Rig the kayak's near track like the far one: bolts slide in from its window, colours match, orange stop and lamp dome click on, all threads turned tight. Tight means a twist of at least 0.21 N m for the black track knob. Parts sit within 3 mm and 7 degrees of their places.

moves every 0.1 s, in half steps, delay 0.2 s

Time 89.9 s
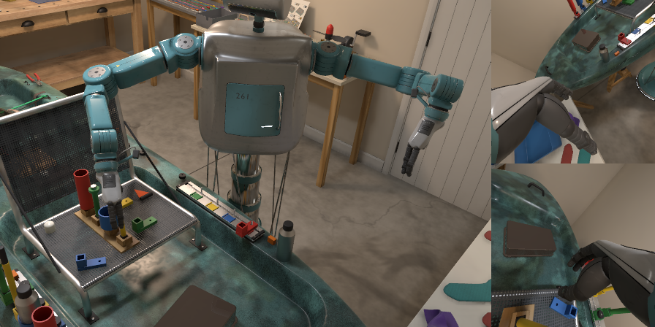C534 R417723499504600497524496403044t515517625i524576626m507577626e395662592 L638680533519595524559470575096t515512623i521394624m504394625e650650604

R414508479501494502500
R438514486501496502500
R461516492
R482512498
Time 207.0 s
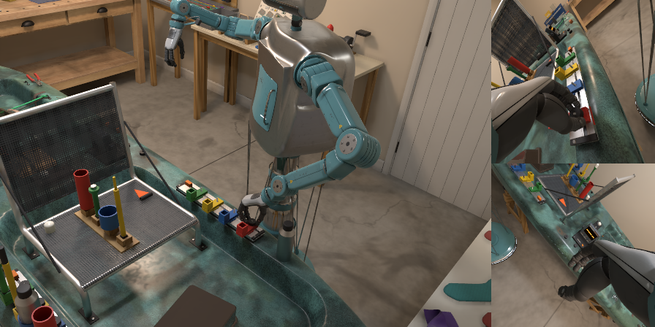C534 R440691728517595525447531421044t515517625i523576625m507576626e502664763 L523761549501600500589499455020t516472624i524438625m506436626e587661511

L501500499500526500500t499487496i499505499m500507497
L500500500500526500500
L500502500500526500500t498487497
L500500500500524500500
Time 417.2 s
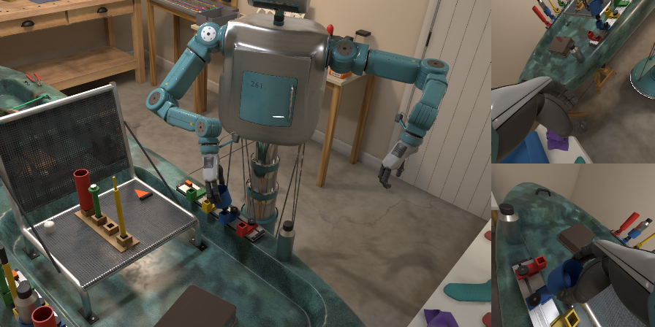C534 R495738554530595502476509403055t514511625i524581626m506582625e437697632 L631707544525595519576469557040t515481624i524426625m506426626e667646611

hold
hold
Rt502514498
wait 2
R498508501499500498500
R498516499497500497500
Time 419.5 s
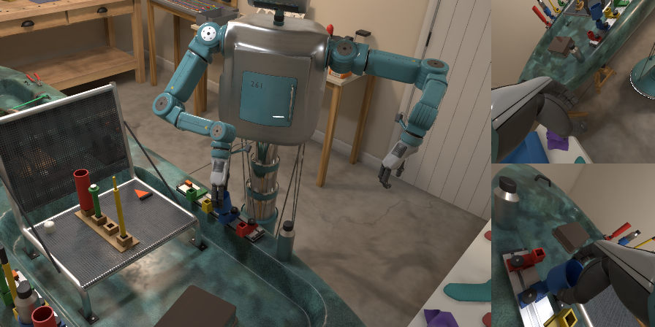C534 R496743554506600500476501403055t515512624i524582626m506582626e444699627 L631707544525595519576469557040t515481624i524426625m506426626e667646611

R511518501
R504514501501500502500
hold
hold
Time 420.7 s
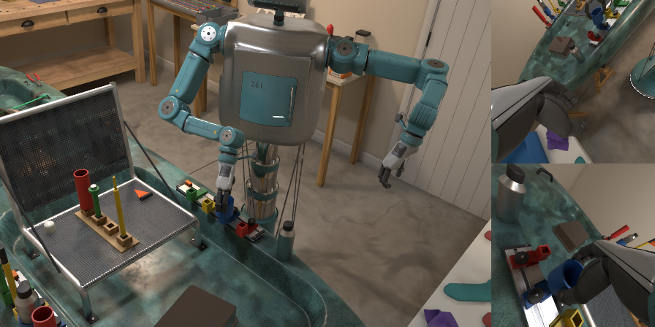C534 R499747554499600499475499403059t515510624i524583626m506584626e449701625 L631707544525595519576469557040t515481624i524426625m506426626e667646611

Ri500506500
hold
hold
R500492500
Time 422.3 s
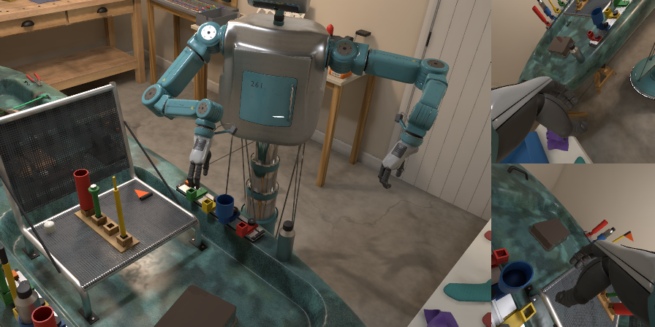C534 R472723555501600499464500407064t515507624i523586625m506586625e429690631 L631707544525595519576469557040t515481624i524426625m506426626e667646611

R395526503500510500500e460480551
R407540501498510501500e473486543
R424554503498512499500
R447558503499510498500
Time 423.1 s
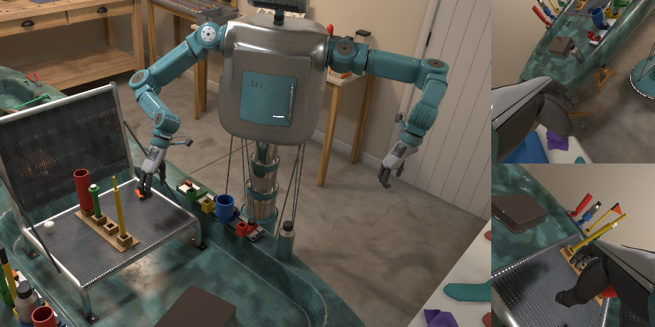C534 R440738556502600499452500412064t515507624i523586625m506586625e420687645 L631707544525595519576469557040t515481624i524426625m506426626e667646611

hold
hold
R502494499 L500496500
R502482499e512502505 L500484500e500486500
R500466500e521496509 L500466500e501472502
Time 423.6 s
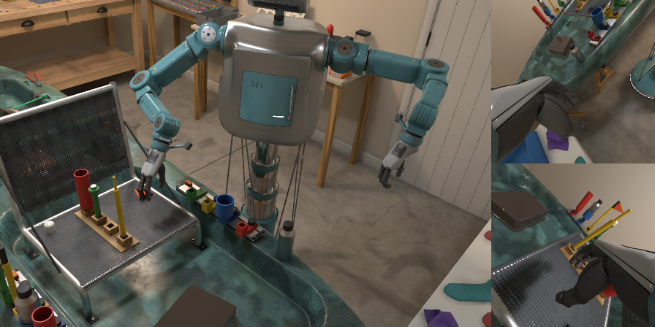C534 R440739556502600498452500412064t515507624i523586625m506586625e420687645 L631707544525595519576469557040t515481624i524426625m506426626e667645611

R500454500e524486510 L500452500e501464502
R500450500e521480507 L501450502e501462502
R500452500e518478505 L500454500e501462502
R498458501e516476506 L499458498e500466500
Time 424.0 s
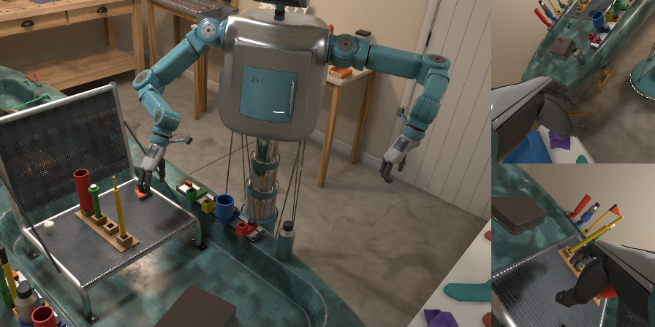C534 R440732556502600498452499412064t515507624i523586625m506586625e424686647 L631700544525595519576469557040t515481624i524426625m506426626e667641611

R500462500e516476506 L500460500e500466500
R500462500e518476503 L500462500e500466500
R500464500e522480504 L500464500e500466500
R500472500e524482506 L500472500e498468501
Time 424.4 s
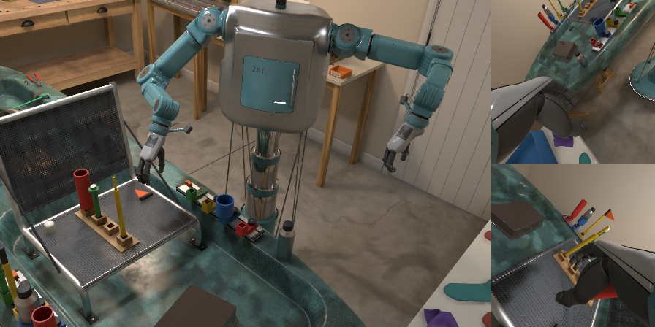C534 R440722556502600498452500412064t515507624i523586625m506586625e428679648 L631689544525595519576469557040t515481624i524426625m506426626e667631612

R502488499e524494506 L500486500
R500496500e513504503
hold
hold
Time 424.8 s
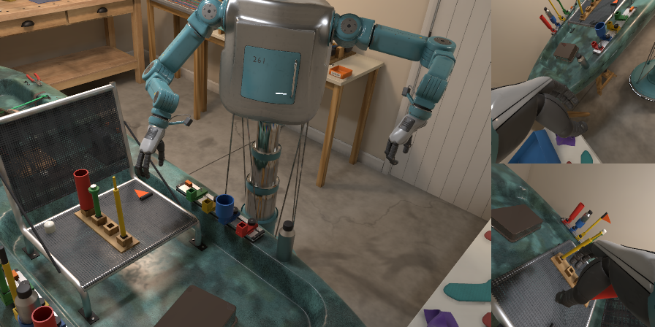C534 R440717556502600498452499412064t515507624i523586625m506586625e432677649 L631684544525595519576469557040t515481624i524426625m506426626e667626612

hold
R498484501500502500500
R490466501500504500500
R469450500500508500500
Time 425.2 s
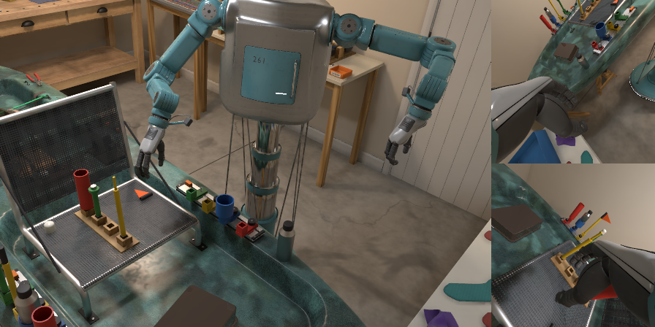C534 R440717556502600498452499412064t515507624i523586625m506586625e432678649 L630684544525595519576469557040t515481624i524426625m506426626e667627612

R445444503500510500500
R422452503499510498500 L500500500
R405464504499510498500
R395478503499510498500
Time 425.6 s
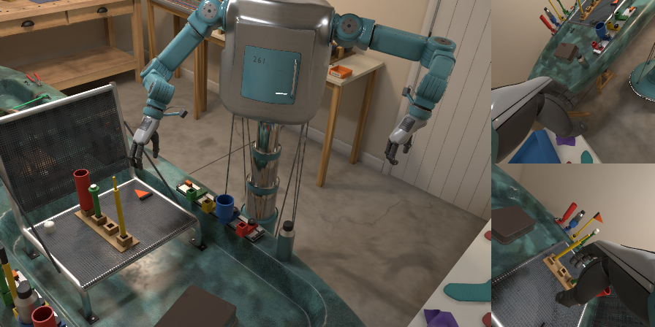C534 R433708556502600498447499415064t515507624i523586625m506586625e429674648 L631684544525595519576469557040t515481624i524426625m506426626e667627612

R393490503500510500500
R393500503500510500500
R395508505498510501500
R397520504498510501500
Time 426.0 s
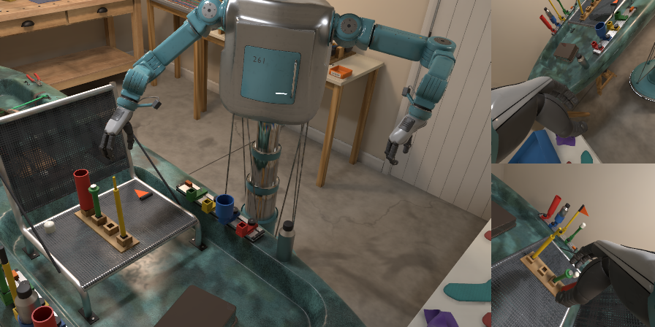C534 R412702557503600498441500419064t515507624i523586625m506586625e423668649 L631684544525595519576469557040t515481624i524426625m506426626e667627612

R401532503498510501500
R417548500500510500500
R437558499500510500500
R465554500500508500500
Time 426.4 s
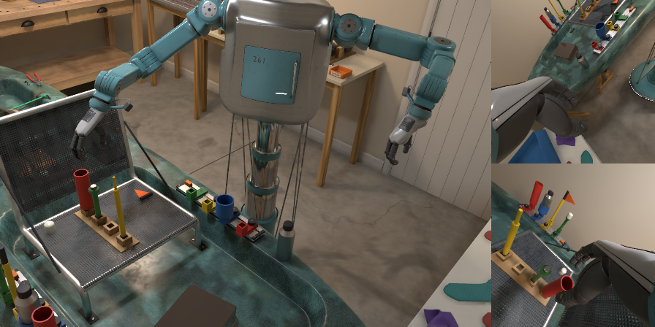C534 R387708558503600497435500424064t515507624i523586625m506586625e421665647 L631684544525595519576469557040t515481624i524426625m506426626e667627612

R487542499
R498524499
hold
hold
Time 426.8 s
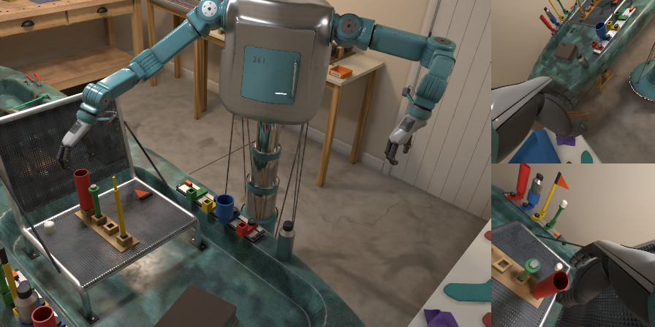C534 R380717557504600497432500427064t515507624i523586625m506586625e423666644 L631684544525595519576469557040t515481624i524426625m506426626e667627612

hold
hold
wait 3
R502514499
R501530498
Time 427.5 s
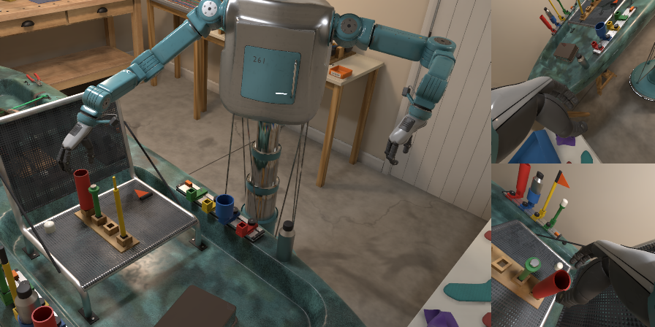C534 R380718557504600497432500427064t515507624i523586625m506586625e423666644 L631684544525595519576469557040t515481624i524426625m506426626e667627612

R501540498
R501540498
R502536499
R502528499
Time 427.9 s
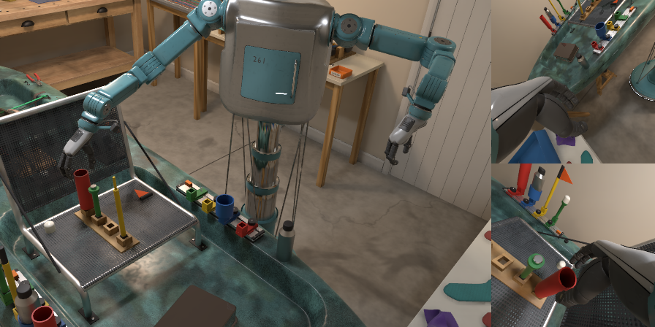C534 R381726557504600497432500427064t515507624i523586625m506586625e425668642 L631684544525595519576469557040t515481624i524426625m506426626e667627612

hold
R500504500
hold
Rt500505500i501494500m500495500
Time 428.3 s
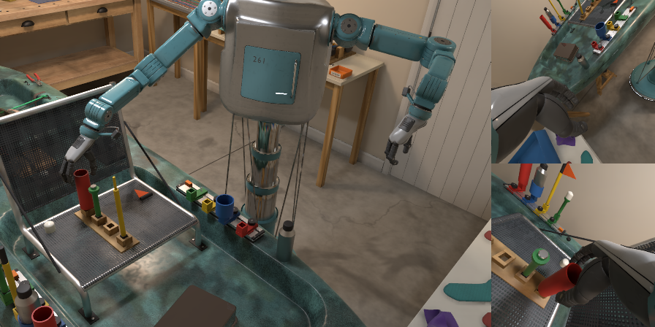C534 R381729557504600497432500427064t515507624i523586625m506586625e426669641 L631684544525595519576469557040t515481624i524426625m506426626e667627612

R500500500
Rt500505500i500495500m500495500
Rt500504500i500495500m500495500
Rt500504500i500495500m500495500
Rt500504500i500495500m500495500
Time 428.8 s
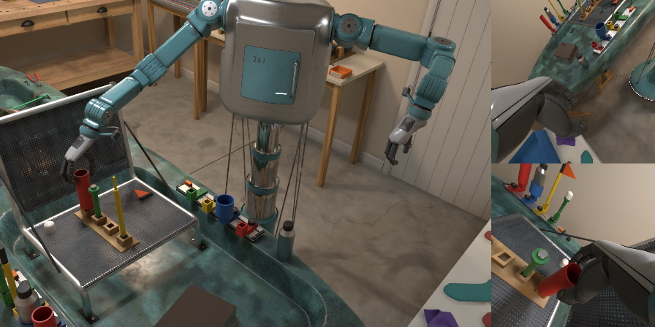C534 R381729557503600497432500427052t515513624i524579625m506580625e426668641 L631684544525595519576469557040t515481624i524426625m506426626e667627612

Rt500504500i500496500m500496500
Rt500504500i500496500m500496500
Rt500504500i500496500m500496500
Rt500499500i500501500m500496500
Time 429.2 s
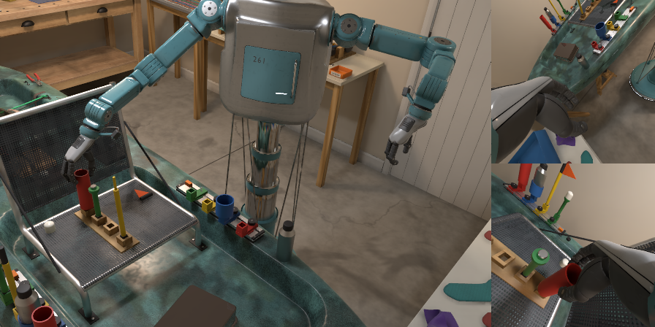C534 R381729557504600497432500427042t515517624i524574625m506574625e426668641 L631684544525595519576469557040t515481624i524426625m506426626e667627612

Rt500504500i500499500m500499500
Rt501510498i499497499m500498499
Rt501515497i499494499m500496498
Rt501513498m500495498
R500492500i499493499m500493498
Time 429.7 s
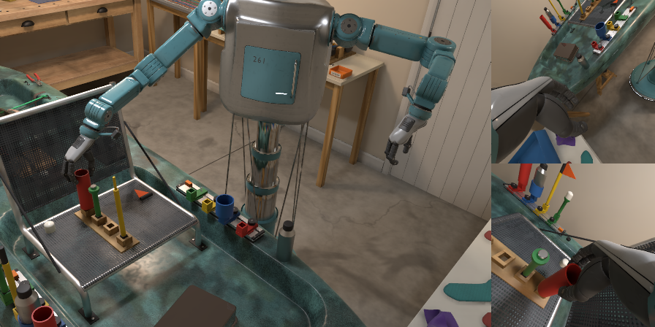C534 R381729557504600497432500427040t515519624i524573625m506574625e426669641 L631684544525595519576469557040t515481624i524426625m506426626e667627612

R500480500
R498468501t501512498
R499460502
R499460502
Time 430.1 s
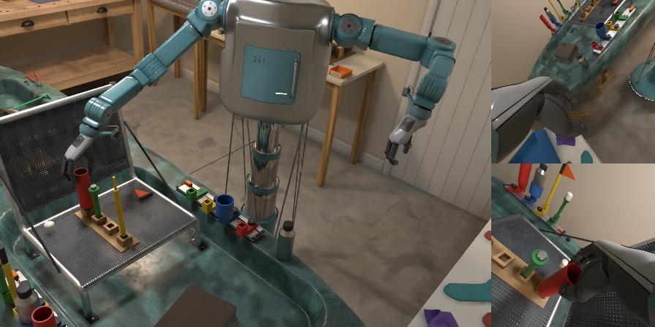C534 R381728557503600497432500427039t515519624i524573625m506573625e426668641 L631684544525595519576469557040t515481624i524426625m506426626e667627612

R498464501
R498476501
R498488501
hold
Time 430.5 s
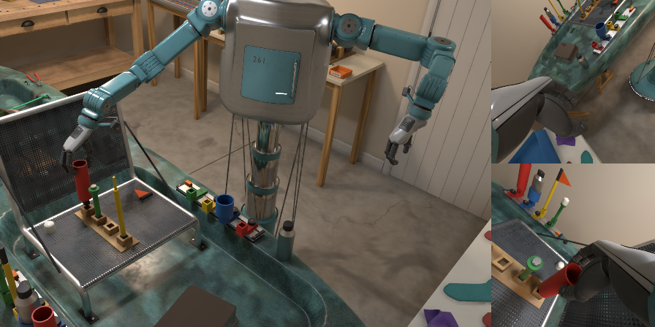C534 R380719557503600497432500427039t515519624i524572625m506573625e423666644 L631684544525595519576469557040t515481624i524426625m506426626e667627612

hold
hold
R502484501e491492507
R505466503e487488512
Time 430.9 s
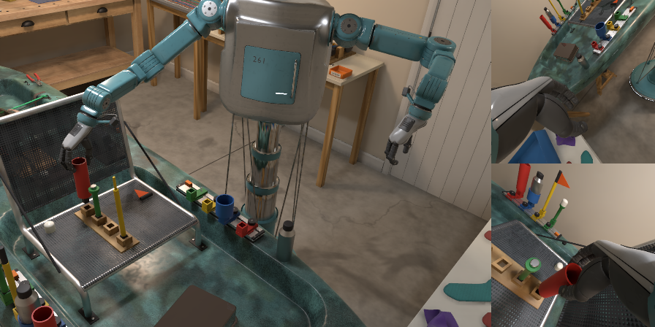C534 R380718557504600497432500427039t515519624i524573625m506573625e423666644 L631684544525595519576469557040t515481624i524426625m506426626e667627612

R516444504e486488516
R531430508499502498500e485488521
R550424509
R569428510499500498500
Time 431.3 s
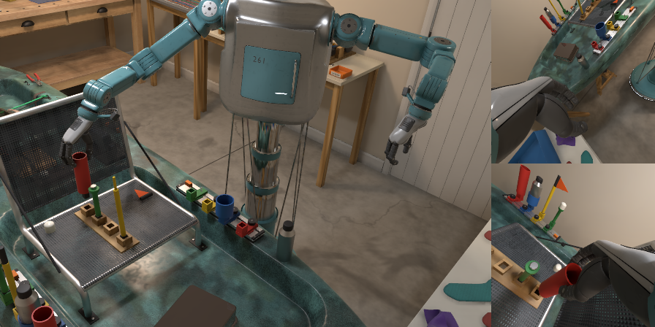C534 R382711558503600497432500427039t515519624i524572625m506573625e421664646 L631684544525595519576469557040t515481624i524426625m506426626e667627612

R583440506501500498500
R592452501501500496500
R599464497500500494500
R600472495502500493500
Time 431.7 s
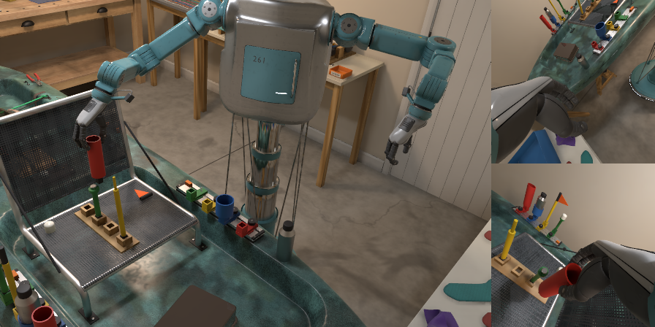C534 R398695559505600496431500428039t515519624i524572625m506573625e419664650 L631684544525595519576469557040t515481624i524426625m506426626e667626612

R601478490
R603482488501500496500t500513498i500494499m500494499
R604490485500500494500
R603494481502500493500
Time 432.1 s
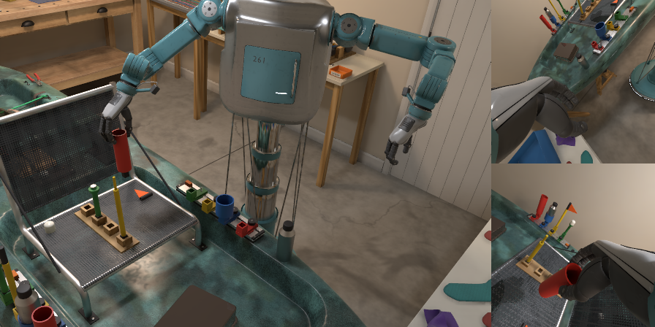C534 R417690558508600497431503428039t515519624i524572625m506573625e423666646 L631684544525595519576469557040t515481624i524426625m506426626e667626612

R603498481502500493500
R602500480500500494500e541514455
R600506478500500492500e544514457
R600510478502498491500e550514457
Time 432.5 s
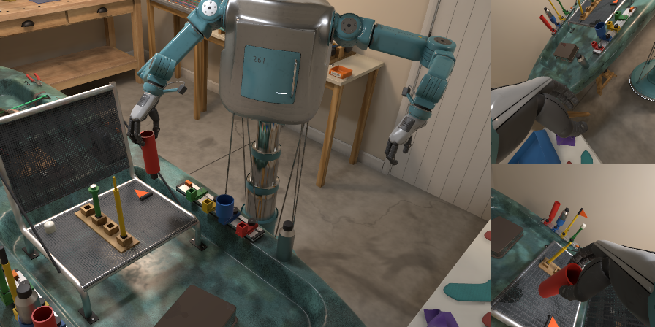C534 R440688555512599497431506428039t514519624i524572625m506573625e431671637 L631684544525595519576469557040t515481624i524426625m506426626e667626612

R599516476502498491500
R599520474500500494500
R599524474500500492500
R597528475502500491500
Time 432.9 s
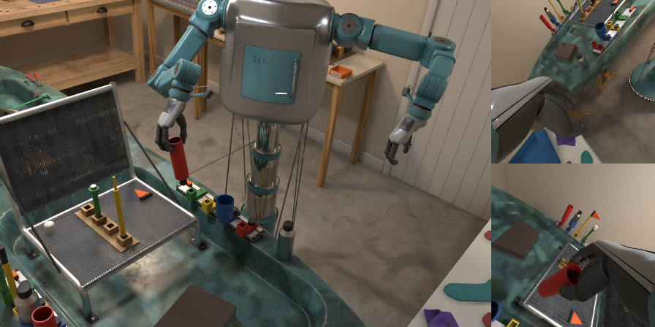C534 R462691550518598498432511428039t514519624i524572625m506573625e441674628 L631684544525595519576469557040t515481624i524426625m506426626e667627612

R592534474502500491500e556506472
R590540473499500490500e538494473
R586550472499500490500e523488473
R578558474501500489500e529494479
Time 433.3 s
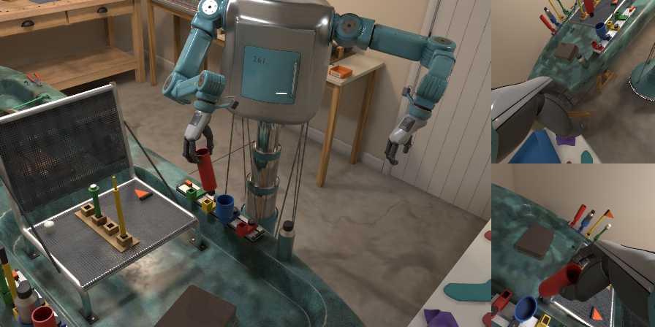C534 R483697544523597499432516428039t514519624i524572625m506573625e455676621 L631684544525595519576469557040t515481624i524426625m506426626e667627612

R561566479501502487500e536508494
R546568485501502487500
R525560493500500492500
R510542497498500494500t502512498m500493498
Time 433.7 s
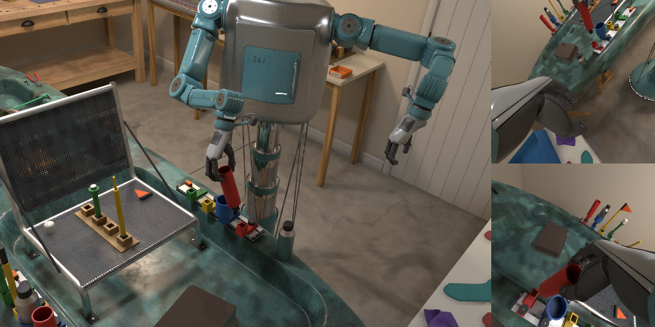C534 R500709539531595500433521429039t514519624i524572625m506574625e462675617 L631684544525595519576469557040t515481624i524426625m506426626e667627612

R502522499
hold
hold
R500500500
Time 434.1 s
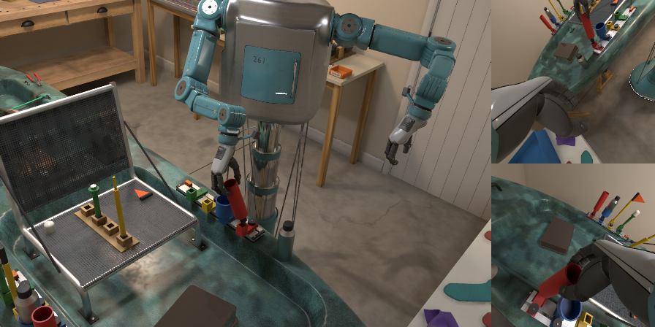C534 R503718538535594499434524429039t515519624i524572625m506573625e465677618 L631684544525595519576469557040t515481624i524426625m506426626e667627612

hold
hold
hold
R499510504
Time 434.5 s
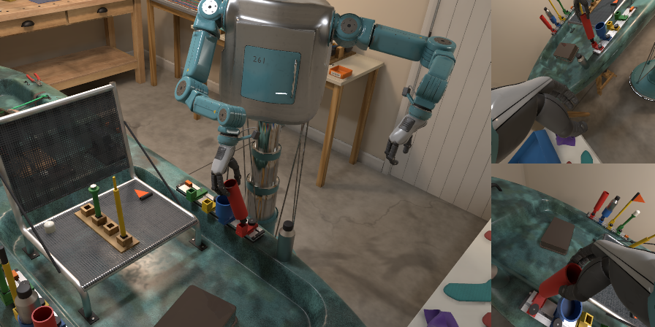C534 R503719538535594499434524429039t515519624i524572625m506573625e465678618 L631684544525595519576469557040t515481624i524426625m506426626e667627612

R498520507
R497520505
R498512501
R494506500
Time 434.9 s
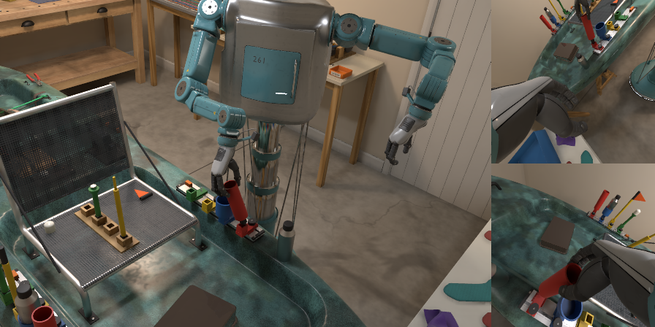C534 R503721538535594499434524429039t515519624i524572625m506573625e465679620 L631684544525595519576469557040t515481624i524426625m506426626e667627612

R490504503
R488502503501502502500
R493500504501502504500
R507500502499500511500
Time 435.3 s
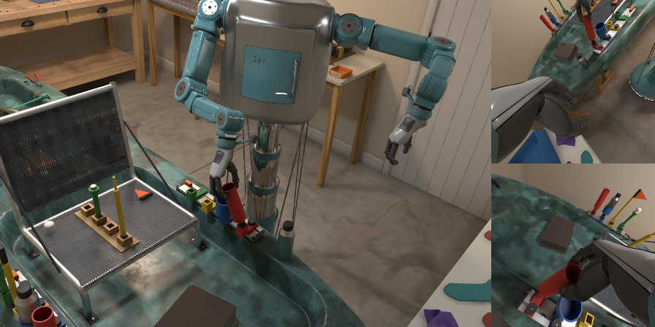C534 R502723539535594499434524429039t515519624i524572625m506573625e464679620 L631684544525595519576469557040t515481624i524426625m506426626e667627612

R521498500499500517500
R527498501499500519500
R527500501500500521500
R527502501499500519500
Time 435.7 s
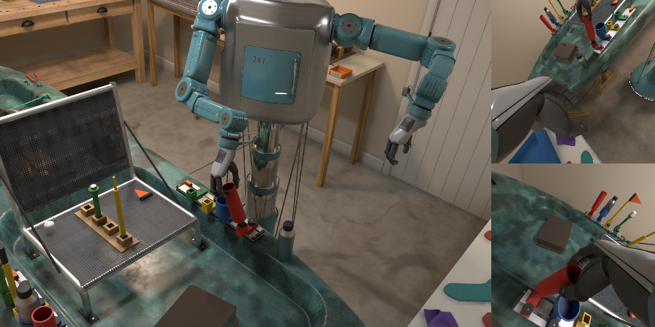C534 R503723539528596499432519429039t515519624i524572625m506573625e466679619 L631684544525595519576469557040t515481624i524426625m506426626e667627612

R531502500499500519500e532488481
R533506499499500519500e531482477
R531508500499500519500e530478475
R527512499500500515500e527478478
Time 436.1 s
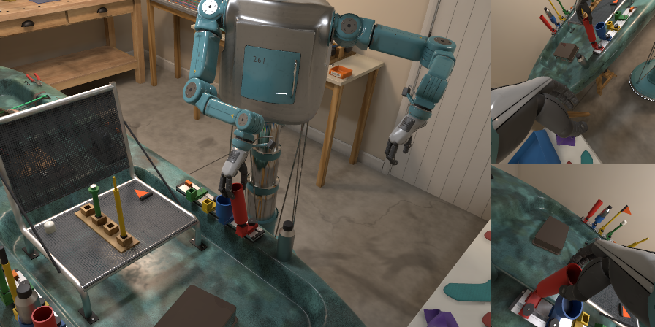C534 R509723539513599499430508429039t515519624i524572625m506573625e475676614 L631684544525595519576469557040t515481624i524426625m506426626e667627612

R522518498499502511500e524480481
R512518499e513486488
R504512501e502492493
R500506500
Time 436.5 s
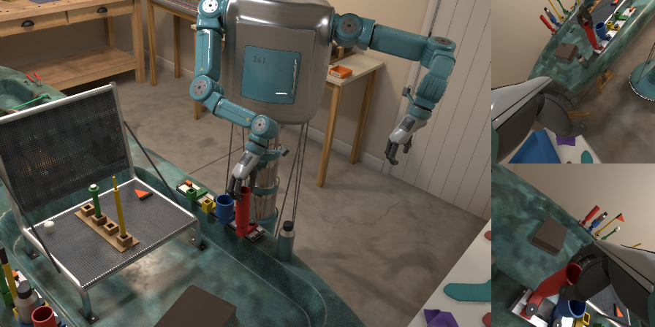C534 R514727539502600498429500430039t515519624i524572625m506573625e480672610 L631684544525595519576469557040t515481624i524426625m506426626e667627612

hold
hold
Rt501510499i499495500m500495499
Rt500503500i500498500m500498500
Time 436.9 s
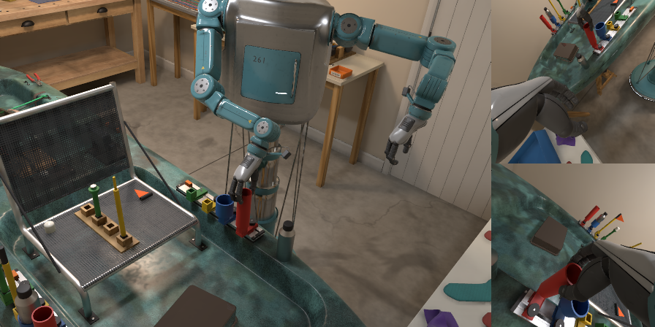C534 R514728539503600498429500430040t515518624i524572626m507573625e480671610 L631684544525595519576469557040t515481624i524426625m506426626e667626612

Rt500499500i500501500m500501500
Rt500499500i500502500
Rt500499500i500502500m500502500
Rt500498500i500503500m500503500
Rt500495500i500506500m500506500
Rt500495500i500507500m500506500
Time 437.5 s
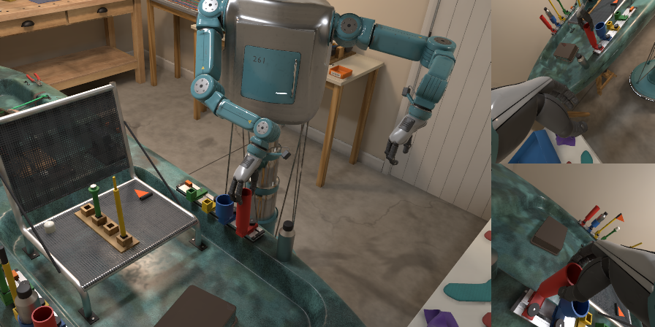C534 R514728539503600498429500430043t515517624i524575625m507575625e480671610 L631684544525595519576469557040t515481624i524426625m506426626e667626612

hold
Rm500502500
Ri499501500
hold
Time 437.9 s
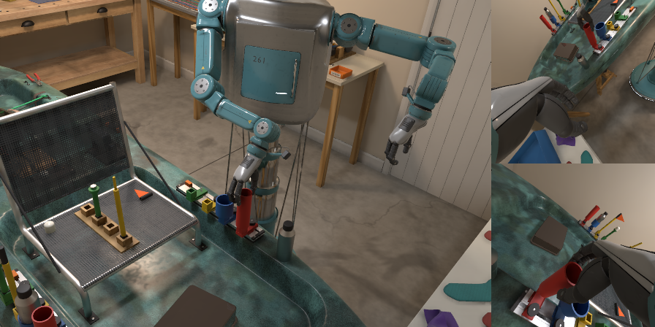C534 R514728539503600498429500430055t515512624i524582625m507582625e480671610 L631684544525595519576469557040t515481624i524426625m506426626e667626612

R500498500
R500484500e492492492
R498466501t500503500i500497500m500497500e482480482
R498450501t500505500i500495500m500495500e475470476
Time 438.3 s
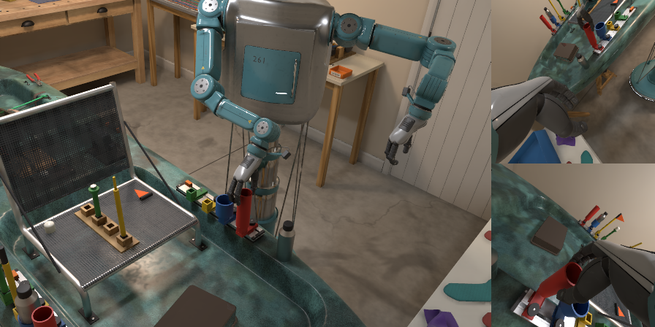C534 R514727539503600498429500430056t515511624i524582625m507582625e480671610 L631684544525595519576469557040t515481624i524426625m506426626e667626612

R494440502502502499500t500505500i500495500m500495500e475468476
R471434502502506501500t500504500i500496500m500496500e464474483
R446432501502508501500t500503500i500498500m500499500
R423438501500510500500t500501500m500499500
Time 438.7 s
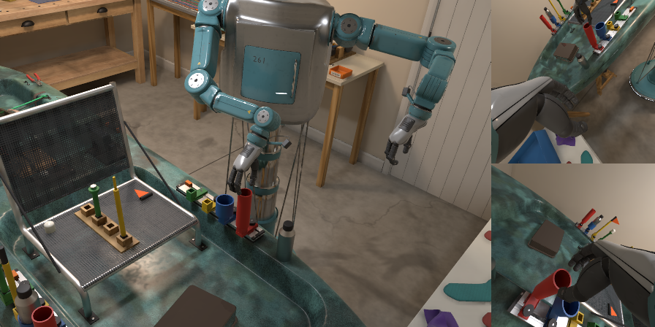C534 R512714539502600498428500431045t515516625i524577626m507576625e473665605 L631685544525595519576469557040t515481624i524426625m506426626e667627612

R411446502500510500500t500503500i500498500m500498500
R405452502501508502500t500501500i500499500m500499500
R402458500502506501500e429478512
R401464501502506501500e428476516
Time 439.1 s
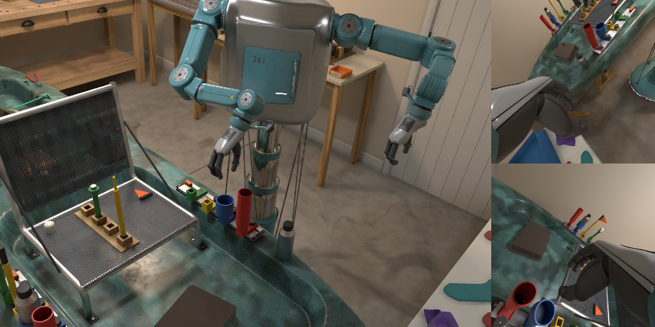C534 R494702540502600498423500436041t515519625i523575626m507575625e458662606 L630684544525595519576469557040t515481624i524426625m506426626e667627612

R399466501500508500500
R399468501500506500500
R399470501501506502500
R399470501502506501500
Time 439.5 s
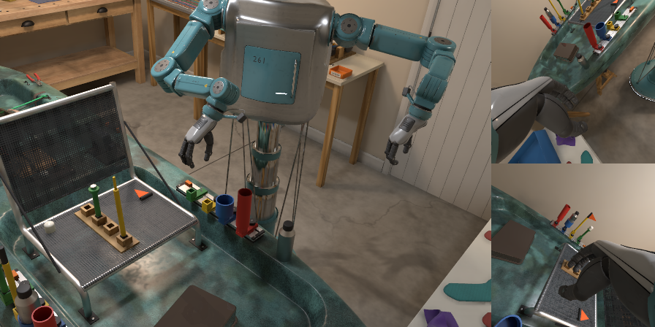C534 R475695540502600498420500439041t515519625i523575626m507575625e447658609 L631684544525595519576469557040t515481624i524426625m506426626e667627612

R399472501500506500500
R397472502500506500500e448472529
R397474502500506500500e452470528
R394474501501506502500e458472526
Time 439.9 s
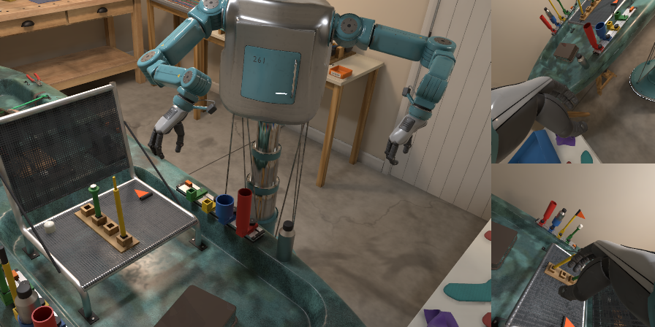C534 R450688540501600499418500443041t515519625i523575626m507575625e432653617 L631684544525595519576469557040t515481624i524426625m506426626e667626612

R397476502501506502500
R397476502500506500500
R397478502500506500500
R397478502501506502500
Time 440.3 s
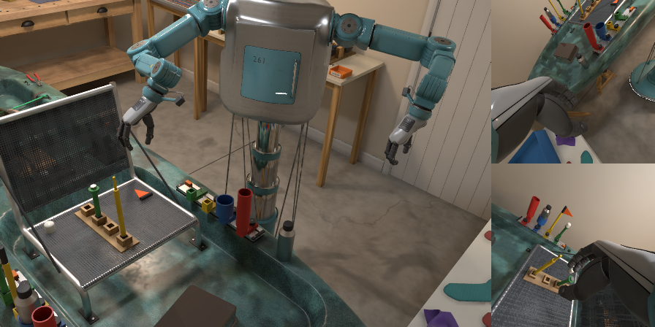C534 R430683541501600499416500446041t515519625i523575626m507575625e425648621 L631685544525595519576469557040t515481624i524426625m506426626e667627612

R397478502501508502500
R394478501501508502500
R394480501500506500500
R395482503500506500500
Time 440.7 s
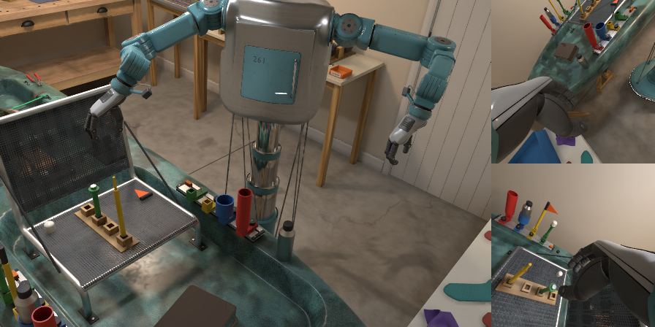C534 R405678541500600500413500451041t515519625i523575626m507575625e420643626 L631684544525595519576469557040t515481624i524426625m506426626e667627612

R397484502501508502500
R402486500499510502500
R413492500499510502500
R434500502501508502500
